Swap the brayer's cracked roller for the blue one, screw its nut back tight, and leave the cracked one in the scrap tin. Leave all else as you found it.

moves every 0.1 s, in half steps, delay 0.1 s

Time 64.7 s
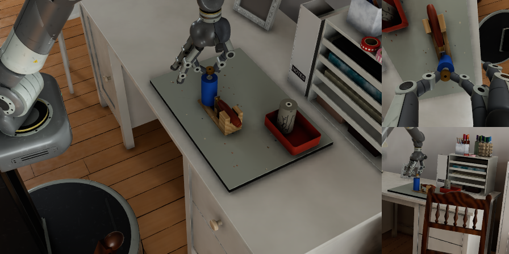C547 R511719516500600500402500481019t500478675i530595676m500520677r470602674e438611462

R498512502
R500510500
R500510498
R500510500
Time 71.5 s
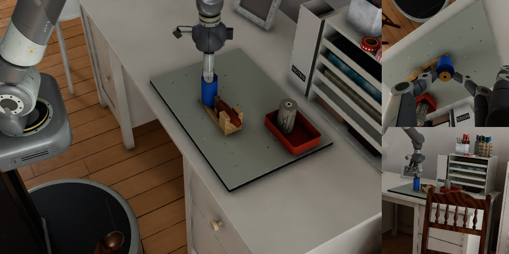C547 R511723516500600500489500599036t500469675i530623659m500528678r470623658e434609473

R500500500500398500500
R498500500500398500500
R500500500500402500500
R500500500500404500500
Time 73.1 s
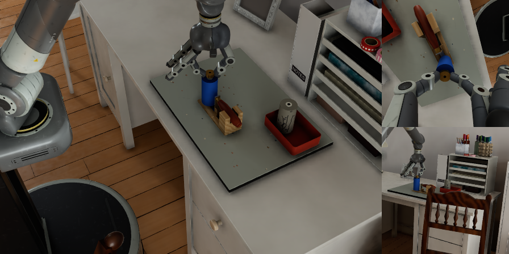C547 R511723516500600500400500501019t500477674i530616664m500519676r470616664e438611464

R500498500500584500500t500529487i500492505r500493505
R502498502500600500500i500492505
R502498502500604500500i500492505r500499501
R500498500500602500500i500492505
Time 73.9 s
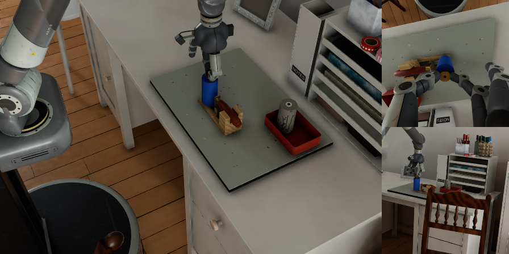C547 R511723516500600500494500600019t500477674i530599674m500519677r470607670e434609473

R500498498498602500500
R500498500498602500500
R500498500500602500500
R498498498500602500500
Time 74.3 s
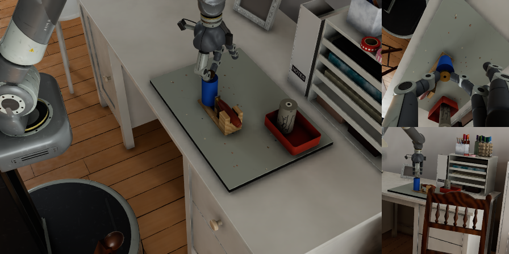C547 R511723516500600500566500575019t500477674i530595676m500519677r470605672e433608477

R498498498500602500500
R500498498500602500500
R500498498500602500500
R498498498500602500500
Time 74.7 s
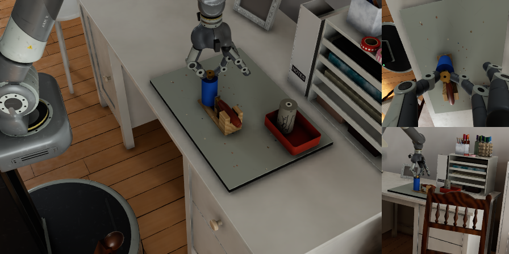C547 R511723516500600500600500507019t500477674i530595676m500519677r470604672e431608481

R498498500500602500500
R498498500500604500500
R498498500500604500500
R498498500500602500500
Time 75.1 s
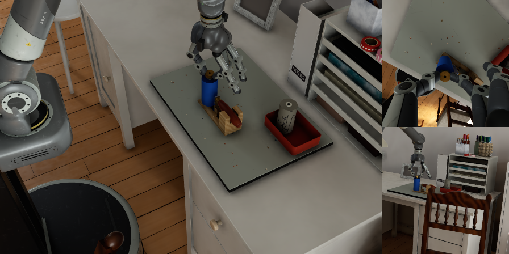C547 R511723516500600500575500434019t500477674i530595676m500519677r470604672e429608485

R498498500500602500500e495500511
R498498500500602500500
R498498500500602500500
R498498502500602500500
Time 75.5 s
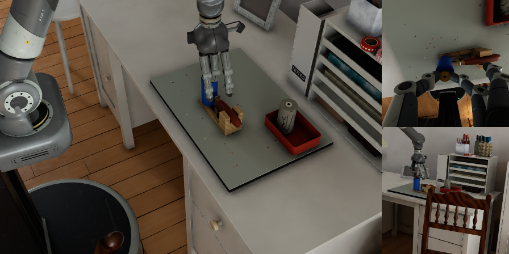C547 R511723515500600500506500400019t500477674i530595676m500519677r470604672e427608488

R500500502500602500500
R500498502500602500500
R500498502500602500500
R500498502500602500500
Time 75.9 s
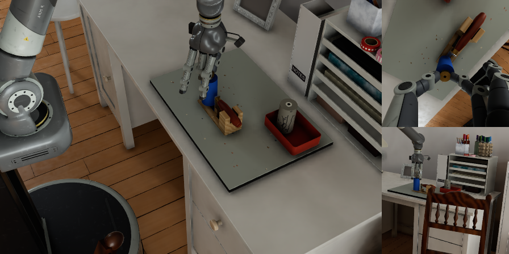C547 R511723516500600500434500425019t500477674i530595676m500519677r470604672e426608493

R500498502500602500500
R500498502500602500500
R500498502500592500500t500520492m500467484r500501500
R500498500500556500500t500506498m500490496
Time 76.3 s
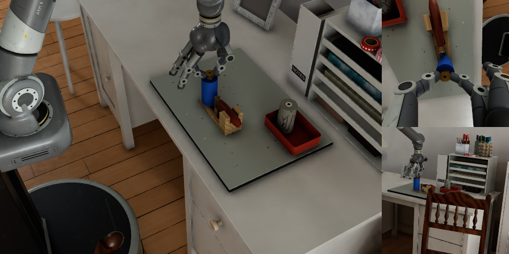C547 R511723516500600500400500490019t500477674i530595676m500519677r470605672e424609498

Rt500499500m500501500r500499500
Rt500498500m500502500
R498500500500488500500t500497500m500503500r500501499e496502507
R500500500500450500500t500497500r500504498
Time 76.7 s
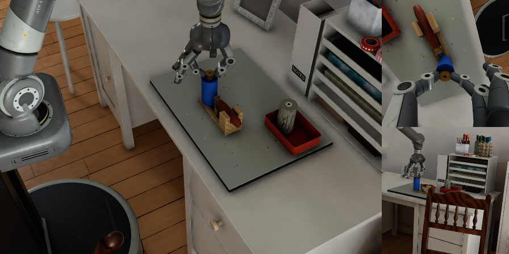C547 R511723516500600500400500495025t500474675i530595676m500522677r470599676e424609499

R500500502500414500500m500502500r500504498
R500500498500398500500r500506497
R500500498500396500500r500504498
R500498500500398500500i500510495m500503500r500506496
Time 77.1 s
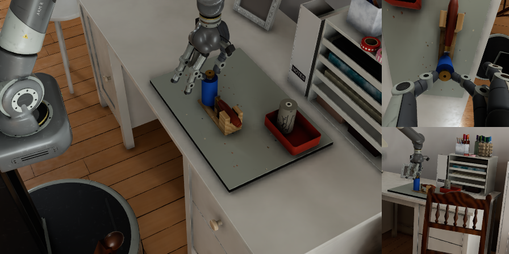C547 R511723516500600500428500431028t500472675i530595676m500524677r470603673e425609495

R502498500500398500500i500519489r500513491
R500500498500398500500t500499501i500520488m500503501
R500500498500398500500t500498501i500519487m500502501
R500500500502398500500i500513490m500502501r500507495
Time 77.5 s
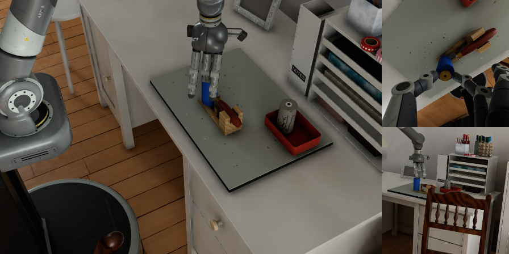C547 R511723516500600499498499400032t500471675i530615665m500527678r470615665e427608491

R500500500502398500500r500506495
R500500500500398500500i500505496
R500498498500398500500i500503498r500505496
R500498500500398500500r500505496
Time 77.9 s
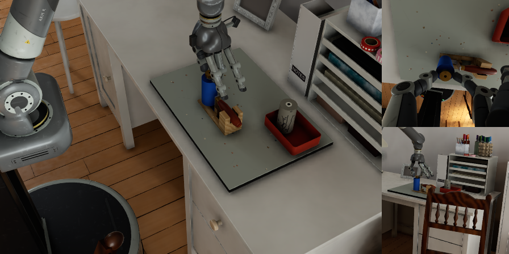C547 R511723516500600500569500428034t500470676i530624657m500528678r470619662e428608487

R500500500500398500500r500505496
R500500500500398500500r500504497
R500500500500398500500
R500500500500398500500
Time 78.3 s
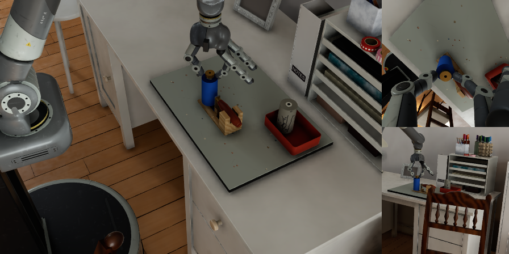C547 R511723516500600500600500498034t500470676i530625657m500528678r470624658e430608483

R500500500500398500500
R500500498500398500500
R500500498500398500500
R500500500500398500500
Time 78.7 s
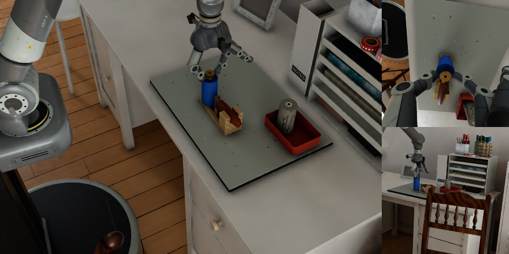C547 R511723516501600500572500569034t500470676i530624657m500528678r470624658e431608479

R500500500500398502500
R500500500500398502500
R500500500500398500500
R500500500500398498500
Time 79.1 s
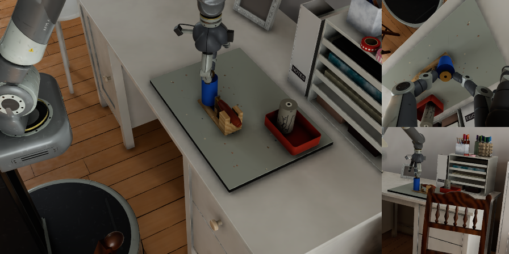C547 R511723516500600500503500600034t500470676i530624657m500528678r470624658e433609475

R500500500500398500500e512504476
R500500500500398500500
R500500498500400500500
R500500500500404500500
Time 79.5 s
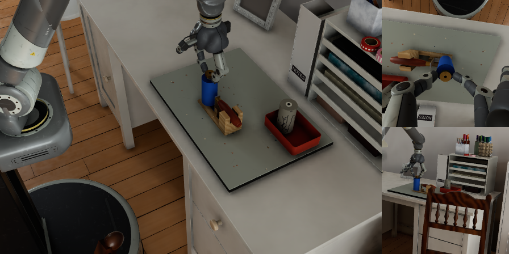C547 R511723516500600500431500573034t500470676i530624657m500528678r470624658e435609471

R500500502500406500500e513508476
R500500500500402500500
R500500498500406500500t500503500m500496500
R500500500500438500500t500505500m500495500
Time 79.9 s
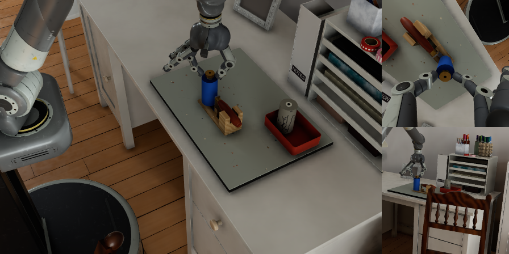C547 R511723516500600500400500508033t500470676i530624657m500527678r470624658e437611466

R500500502500478500500m500495500
Rt500505500m500495500
R500500500t500505500m500495500
Rt500502500m500496499
Rt500512495i500496503m500480491r500498501
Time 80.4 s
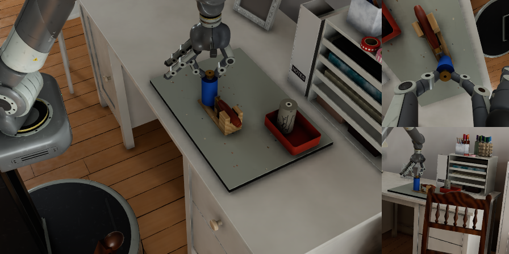C547 R511723516500600500400500498023t500476676i530624657m500522679r470624658e438611465

Rt500523489i500493506m500463481r500495504
Rt500529486i500493506m500458476r500492507
R500498500500520500500t500529486i500492506m500457475r500493506
R500498500500560500500t500530486i500492506m500455474r500494504
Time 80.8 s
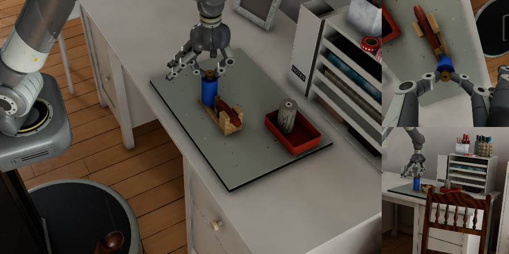C547 R511723516500600500400500505019t500478675i530617663m500520677r470615665e438611465

R500498500500592500500i500492506r500494504
R500498500500602500500i500492505
R500498500500602500500i500492505
R500498500498602500500i500492505r500503498
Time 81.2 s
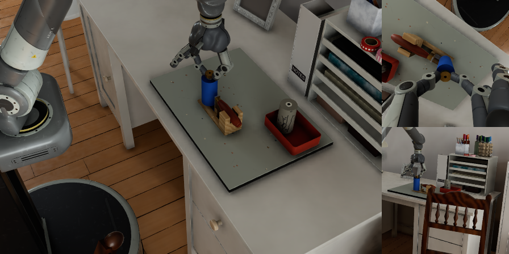C547 R511723516500600500429499570019t500478675i530607670m500520677r470605672e436610470

R500498500498604500500i500492505
R500498500500604500500
R500498500500602498500
R500498500500602500500
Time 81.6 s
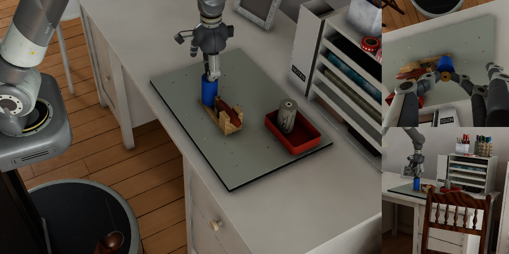C547 R511723516500600500500500600019t500478675i530600675m500520677r470605672e434609474

R500498500500602500500
R500498500500602500500
R500498500500602500500
R500498498500602500500
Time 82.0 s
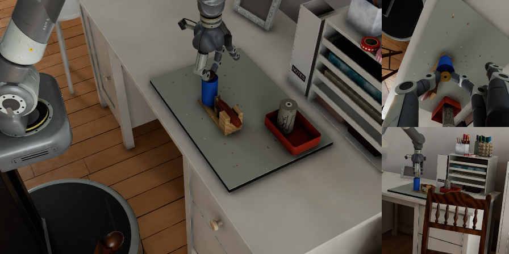C547 R511723516500600500570500571019t500478675i530599675m500520677r470605672e432608478

R500498498500602500500
R498498500500602500500
R498498500500602500500
R498498498500604500500e495500511
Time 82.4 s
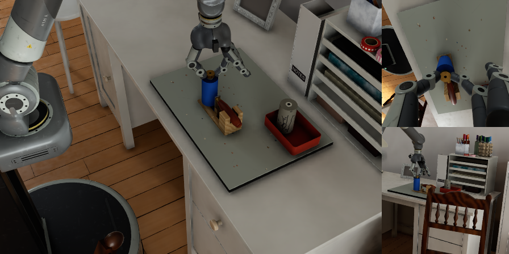C547 R511723516500600500600500501019t500478675i530599675m500520677r470605672e430608482

R500498498500604500500
R500498498500604500500
R500498500500602500500
R498498500500602500500
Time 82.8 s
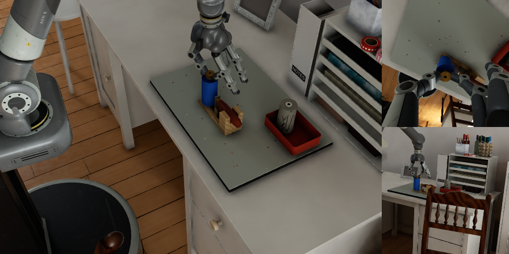C547 R511723516500600500571500429019t500478675i530599675m500520677r470605672e429608486

R498500500500602500500
R498500500500602500500
R500498500502602500500
R500498500502602500500
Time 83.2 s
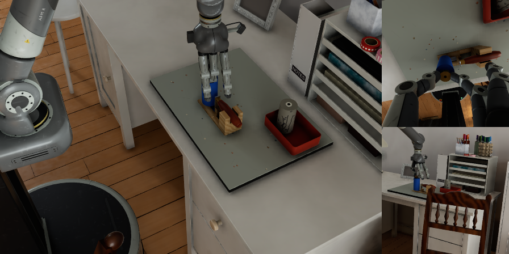C547 R511723516500600500500500400019t500478675i530599675m500520677r470605672e427608490

R500498500500602500500
R500500502500602500500
R500500502500602500500
R500498500500602500500
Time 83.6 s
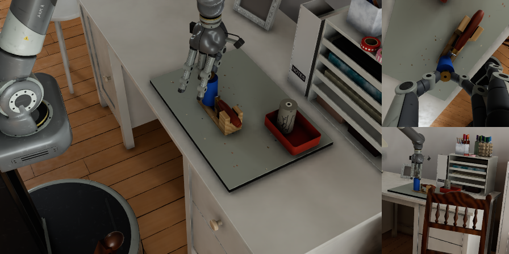C547 R511723516500600500430500429019t500478675i530599675m500520677r470605672e426609494

R500498502500604500500
R500498502500604500500
R500498500500582500500t500517493m500473488r500501499
R500498500500542500500t500502499m500497499r500501500
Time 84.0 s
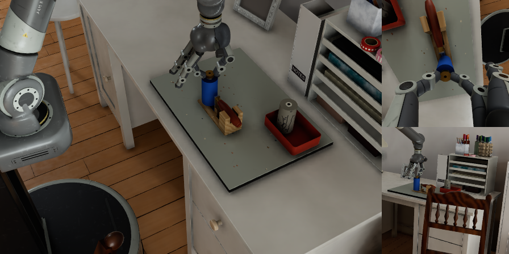C547 R511723516500600500400500494019t500478675i530599675m500520677r470605672e424610499

Rt500499500m500501500
Rt500498500m500502500r500502499
R498500500500476498500t500497500m500503500e497498503
R498500500500436498500t500495500i500506497m500505500r500505497
